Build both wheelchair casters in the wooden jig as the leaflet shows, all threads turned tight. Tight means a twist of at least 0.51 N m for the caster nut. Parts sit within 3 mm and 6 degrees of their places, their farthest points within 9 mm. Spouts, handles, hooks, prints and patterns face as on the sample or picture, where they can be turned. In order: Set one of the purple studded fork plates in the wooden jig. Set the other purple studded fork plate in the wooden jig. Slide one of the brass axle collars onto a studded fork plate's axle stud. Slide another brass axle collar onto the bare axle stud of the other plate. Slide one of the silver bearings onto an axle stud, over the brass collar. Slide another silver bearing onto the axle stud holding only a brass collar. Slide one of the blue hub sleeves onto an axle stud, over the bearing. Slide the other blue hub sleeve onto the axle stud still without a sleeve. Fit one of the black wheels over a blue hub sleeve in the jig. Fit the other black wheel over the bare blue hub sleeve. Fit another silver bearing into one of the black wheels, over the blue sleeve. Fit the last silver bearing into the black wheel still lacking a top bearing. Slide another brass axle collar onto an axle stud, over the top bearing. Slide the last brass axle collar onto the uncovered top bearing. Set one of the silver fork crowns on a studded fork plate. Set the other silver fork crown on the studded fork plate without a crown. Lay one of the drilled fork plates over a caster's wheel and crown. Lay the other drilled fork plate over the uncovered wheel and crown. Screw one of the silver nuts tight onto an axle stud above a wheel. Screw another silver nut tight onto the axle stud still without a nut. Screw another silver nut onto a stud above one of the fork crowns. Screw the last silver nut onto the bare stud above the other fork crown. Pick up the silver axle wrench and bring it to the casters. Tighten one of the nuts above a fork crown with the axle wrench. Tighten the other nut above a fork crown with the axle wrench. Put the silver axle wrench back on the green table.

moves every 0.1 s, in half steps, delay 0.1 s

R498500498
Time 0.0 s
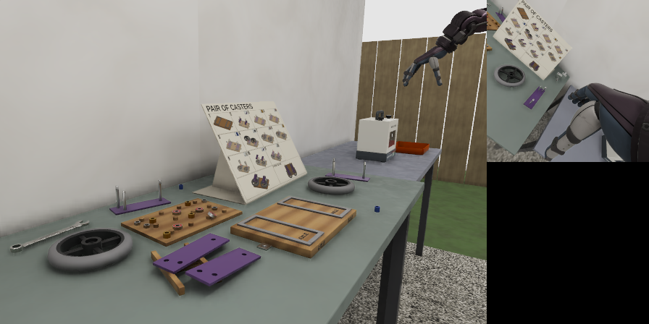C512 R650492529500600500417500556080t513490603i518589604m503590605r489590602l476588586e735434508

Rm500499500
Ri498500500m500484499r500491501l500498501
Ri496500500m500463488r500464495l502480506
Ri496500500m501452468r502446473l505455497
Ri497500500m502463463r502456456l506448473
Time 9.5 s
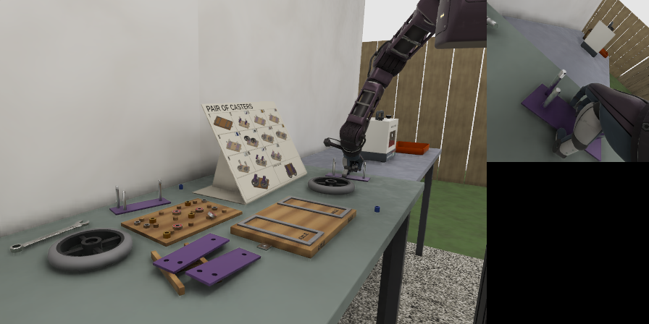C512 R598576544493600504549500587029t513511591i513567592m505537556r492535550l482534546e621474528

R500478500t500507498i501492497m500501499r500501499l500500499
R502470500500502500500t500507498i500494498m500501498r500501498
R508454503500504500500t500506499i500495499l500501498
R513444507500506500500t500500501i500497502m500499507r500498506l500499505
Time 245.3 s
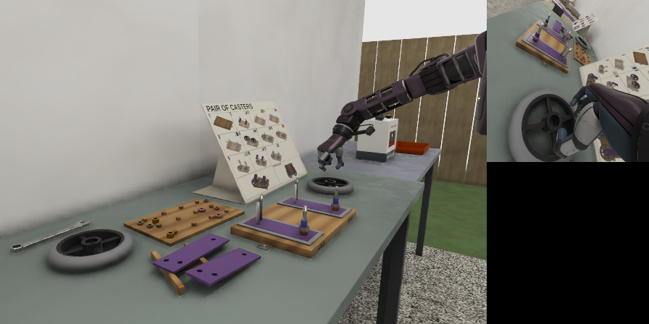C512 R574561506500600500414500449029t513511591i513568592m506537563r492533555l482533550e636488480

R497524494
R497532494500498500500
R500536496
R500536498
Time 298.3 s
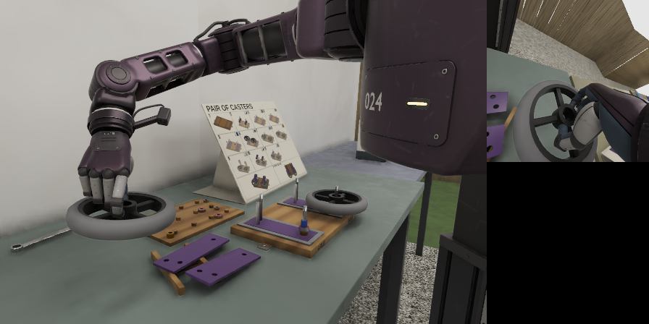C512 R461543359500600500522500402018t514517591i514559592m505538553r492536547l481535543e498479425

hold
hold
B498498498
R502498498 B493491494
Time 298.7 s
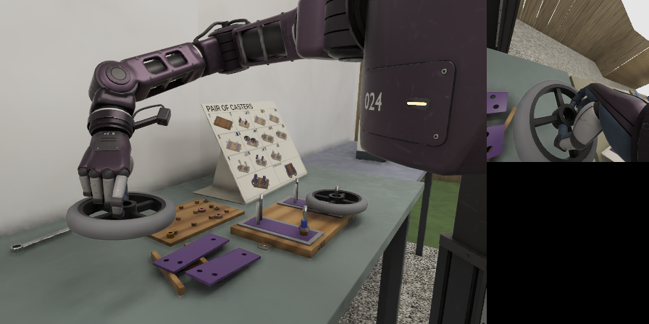C512 R461543359500600500522500402018t514517591i514559592m505538553r492536547l481535543e498479425

B486482488
B478473482
B472466476
B466459471
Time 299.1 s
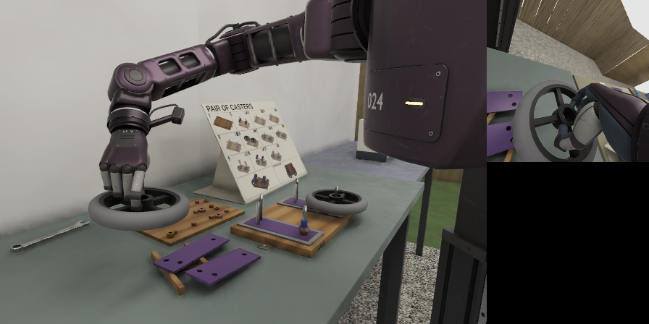C512 R466543370500600500519500402018t514517591i514559592m505538553r492536547l481535543e506479435

B463455468
B460453467
B459451466
B460452466
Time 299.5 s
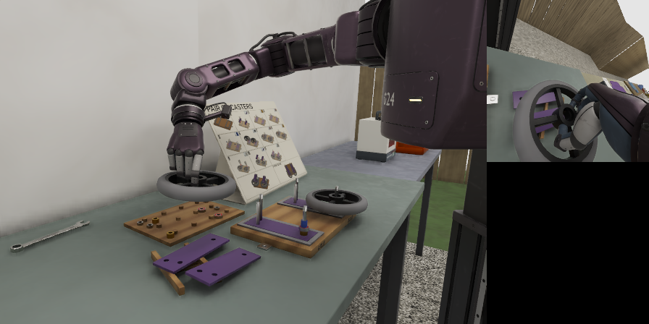C512 R484543402500600500509500400018t514517591i514559592m505538553r492536547l481535543e530479462

B463455468
B466459471
B470464475
B476472480
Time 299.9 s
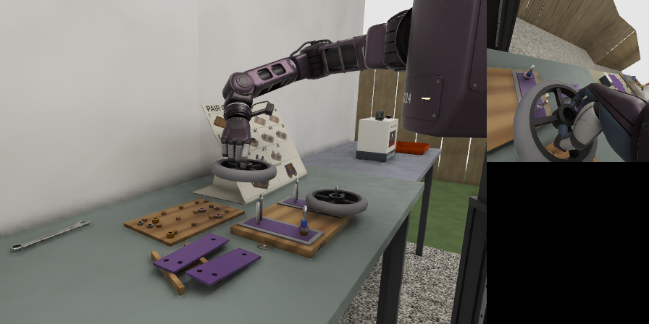C512 R506543432500600500499500400018t514517591i514559592m505538553r492536547l481535543e557479487

B484480486
B492489492
hold
hold
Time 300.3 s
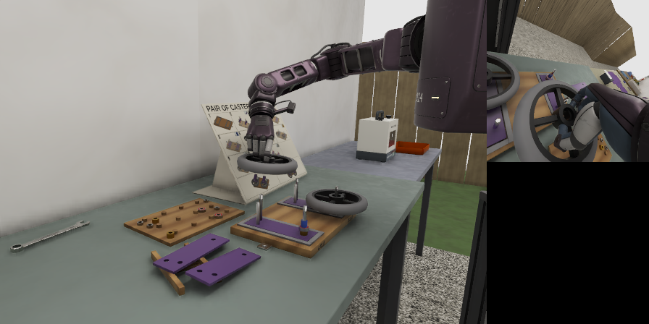C512 R518543445500600500495500400018t514517591i514559592m505538553r492536547l481535543e571479498

hold
hold
hold
R507498489500498500500
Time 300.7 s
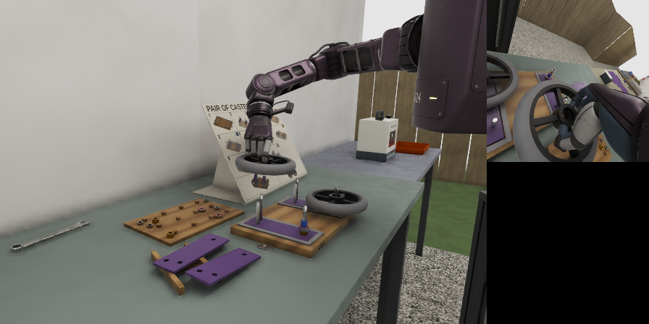C512 R517543445500600500495500400018t514517591i514559592m505538553r492536547l481535543e570479498

R512500475500496500500
R520504454500494500500
R527508439500490500500
R534510429500488500500
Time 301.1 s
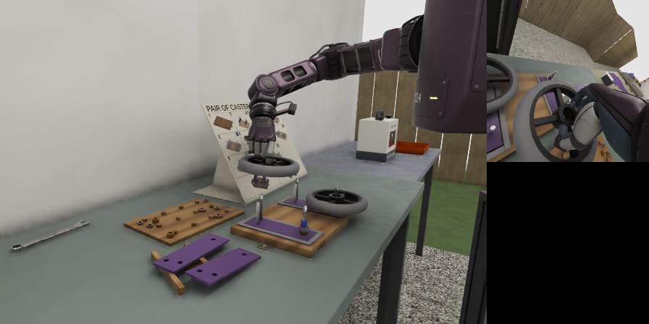C512 R520544439500600500498500400018t514517591i514559592m505538553r492536547l481535543e568480497

R537510422500486500500
R539510418500486500500e460504481
R539510418500486500500e454504476
R539510418500488500500t499508497e452504474
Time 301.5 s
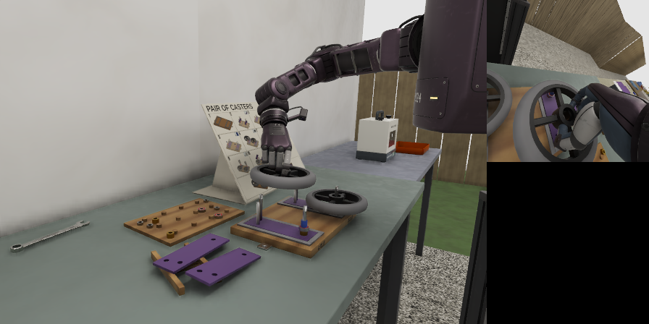C512 R526546425500600500507500400018t514517591i514559592m505538553r492536547l481535543e563481495

R537510422498488500500e449506468
R532508433498490500500
R525506448500492500500
R515502469500494500500
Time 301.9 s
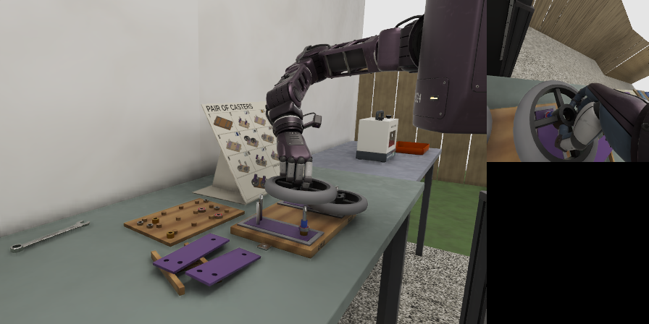C512 R533549410500600500515500401018t513517591i514559592m505538553r492536547l481535543e552482489

R507498487
hold
hold
hold
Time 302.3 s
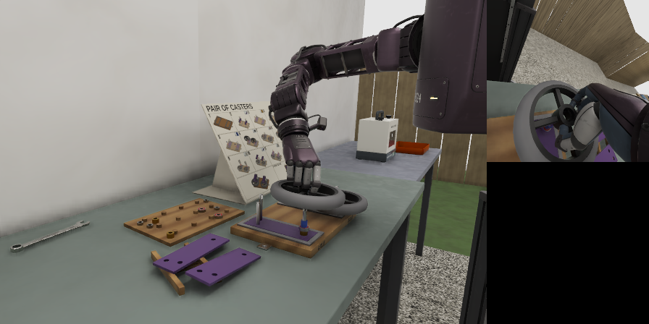C512 R535549406500600500518500402018t512517591i514559592m505538553r492536547l481535543e549482487

hold
hold
R500500498
hold
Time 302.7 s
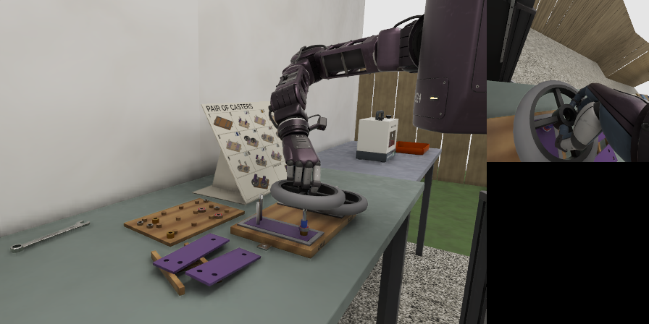C512 R535549406500600500518500402018t512517591i514559592m505538553r492536547l481535543e549482487

hold
hold
R500502496502502498500
R500506496502504496500
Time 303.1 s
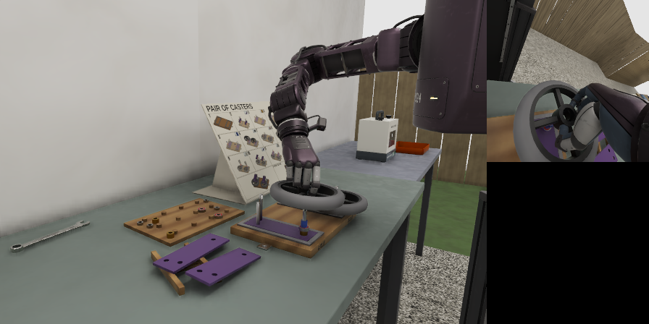C512 R535550406500600500518500402018t512517591i514559592m505538553r492536547l481535543e549483487

R500512496503504494500
R500516496503504494500
R498522496503504494500
R500526496503504494500
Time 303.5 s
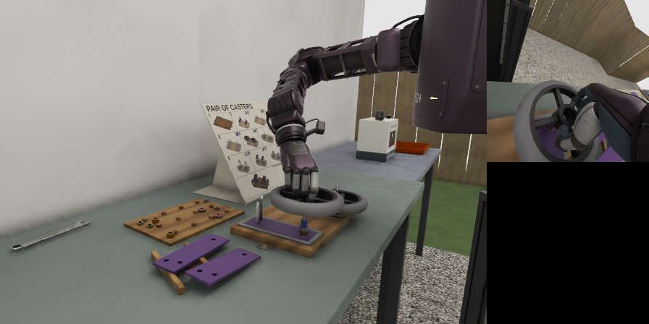C512 R535554406505600502514501401018t512517591i514559592m505538553r492536547l481535543e547485485

R500528498
R502526498
R502524498
R502520498
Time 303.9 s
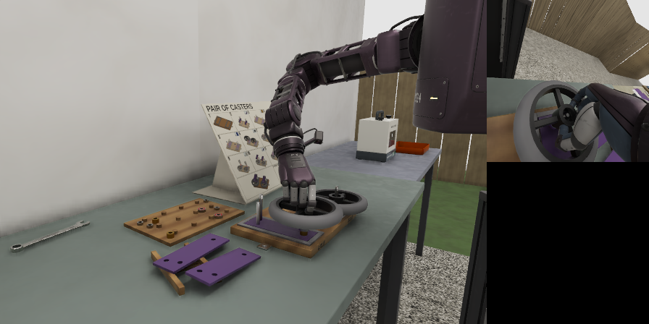C512 R535559406507600503513502401018t512517591i514559592m505538553r492536547l481535543e546487484

R500516498
R500510498
R502506498
R502502498
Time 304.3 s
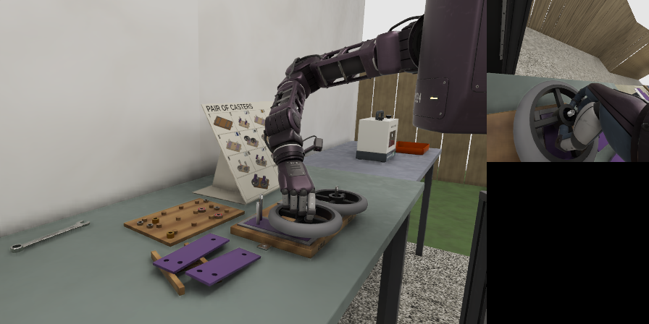C512 R534562406507600503513502401018t512517591i514559592m505538553r492536547l481535543e546490483

Rt502508497
hold
hold
R500500498
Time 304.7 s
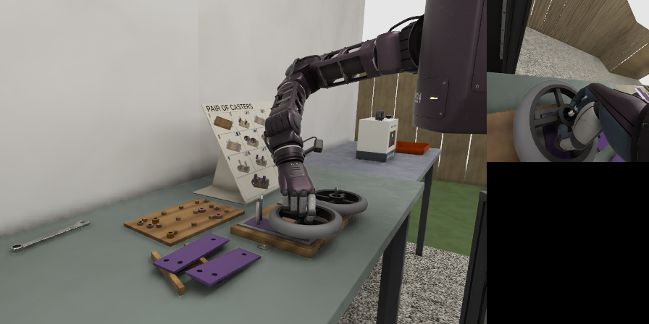C512 R535563406507600503513502401018t514517591i514559592m505538553r492536547l481535543e546490483

hold
R500500500
R500502500
R502502498
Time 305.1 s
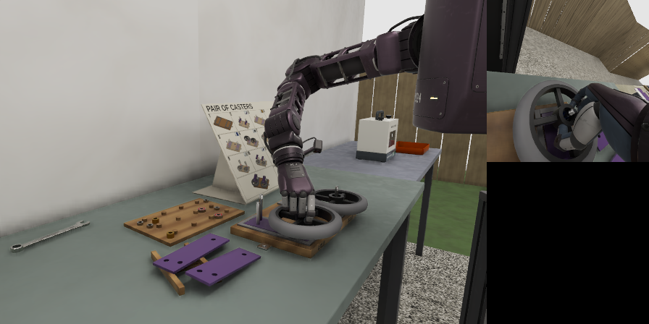C512 R534563406507600503514502401018t514517591i514559592m505538553r492536547l481535543e546490483

R502502498
R502506498
hold
R502506498
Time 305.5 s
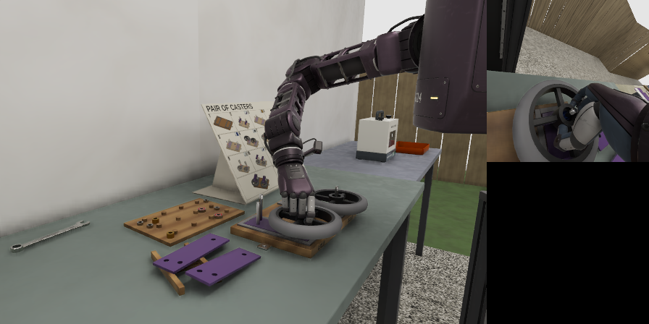C512 R534564406507600503513502401018t514517591i514559591m505538553r492536547l481535543e546490483

hold
hold
hold
hold
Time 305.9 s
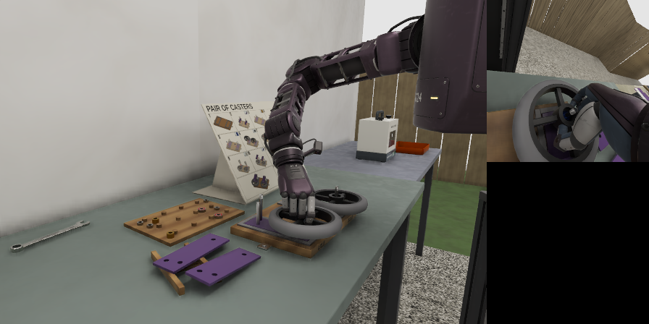C512 R534564406507600503513502401018t514517591i514559591m505538553r492536547l481535543e546491483

R502500498
R502496498
Re498496498
R500498496
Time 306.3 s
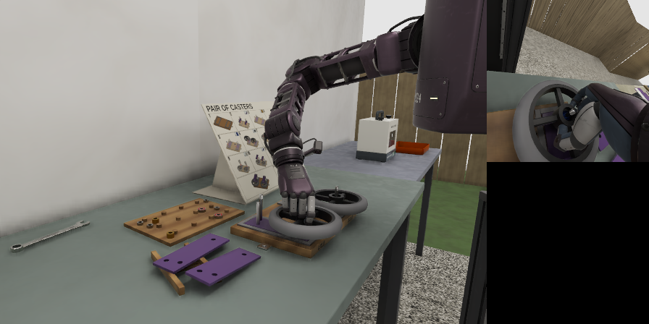C512 R534564406507600503513502401018t514517591i514559592m505538553r492536547l481535543e546491483

R502498496
hold
R504500498
R502500500
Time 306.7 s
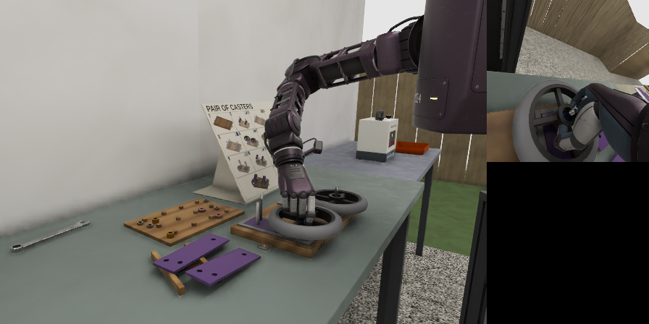C512 R534564405507600503513502401018t514517591i514559592m505538553r492536547l481535543e546490482

hold
R500500500t499508497
R498500500
R498500498
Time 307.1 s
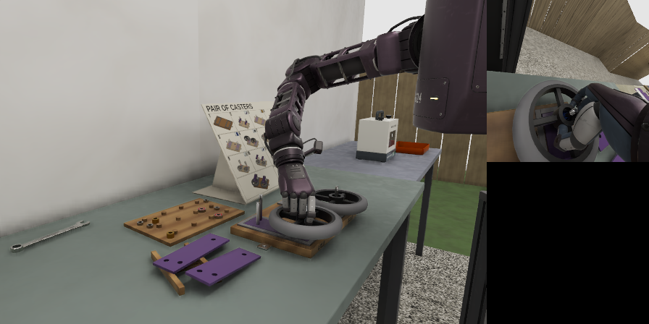C512 R535564406507600503513502401018t514517591i514559592m505538553r492536547l481535543e546490483

R498500496
R500502496
hold
R502504498
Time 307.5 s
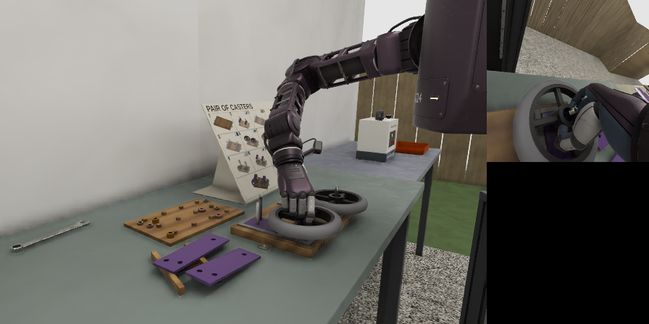C512 R534564406507600503513502401018t513517591i514559592m505538553r492536547l481535543e546490482

hold
hold
R502502500496500500500
R500498500492502499500
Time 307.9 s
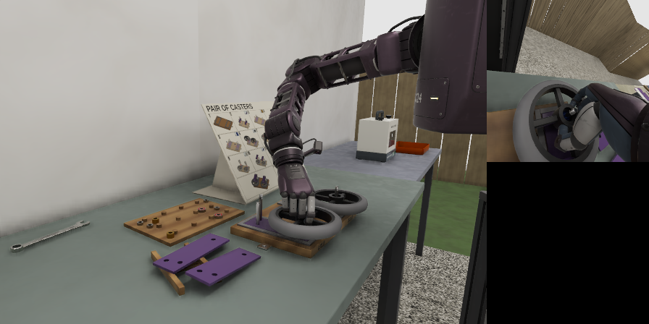C512 R534564406507600502513502401018t513517591i514559591m505538553r492536547l481535543e546490482

R500496502490500499500
R500494504490500499500
hold
R502496500496500498500
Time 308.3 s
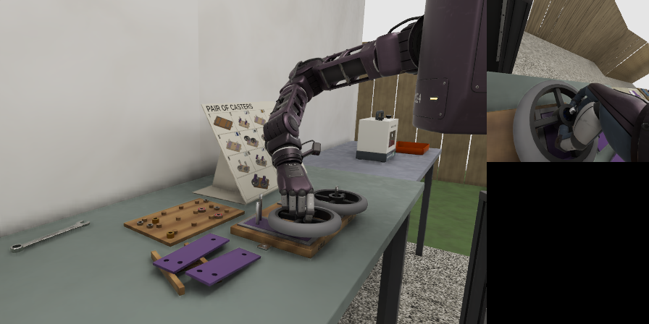C512 R534563406507600495513495401018t513517591i514559592m505538553r492536547l481535543e549492485

R502500498
R502502498500500500500
R502502496
R501500494
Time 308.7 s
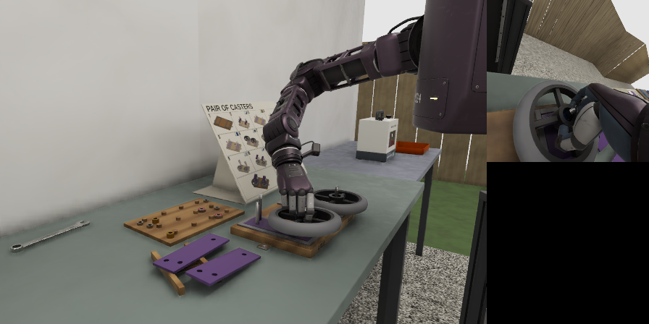C512 R534564406508600495513494401018t513517591i514559592m505538553r492536547l481535543e549492485

R501500494
R501500494502500500500
R501500494506500501500
R501500494510500501500e483486489
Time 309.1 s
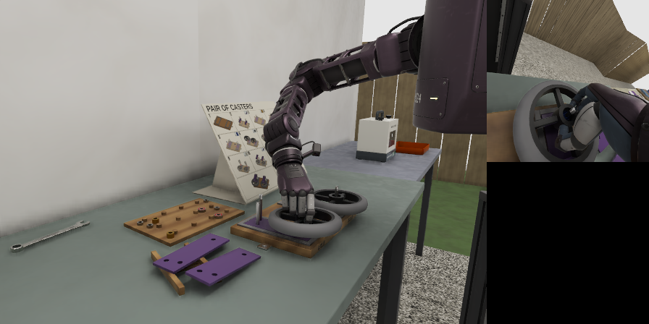C512 R534564406508600496513495401018t513517591i514559592m505538553r492536547l481535543e549492485

R501502494510500501500
R502502496510500501500
R502504496508500501500
R502504498
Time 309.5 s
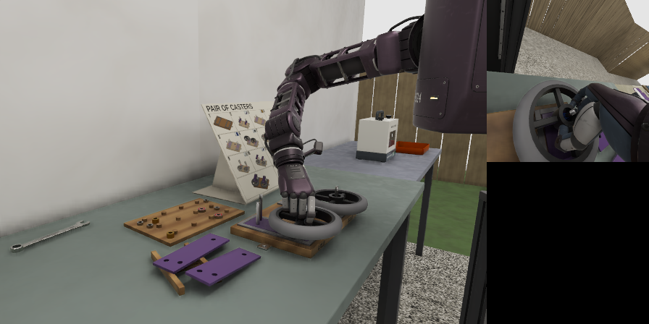C512 R534564405507600502513502401018t513517591i514559591m505538553r492536547l481535543e546490482

hold
Rt501509497i501491496
hold
hold
R502504498
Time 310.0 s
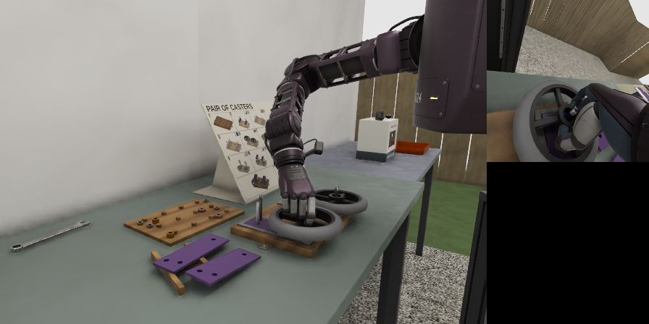C512 R535564405506600503513503401018t513517591i514559591m505538553r492536547l481535543e545490482

R502506498
hold
R502506498
hold
hold
